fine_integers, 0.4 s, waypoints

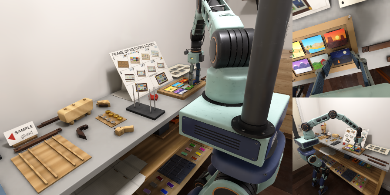R 418 -514 38, 1 0 -100, 1 -100 0, 71. Base. Camera -164 573 477, 62 -66 -41, -75 -66 -6
41850,-51359,3769,31407,111,88,7094,0,0,0

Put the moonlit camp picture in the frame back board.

41848,-51357,3555,31455,116,18,8595,2,1,0
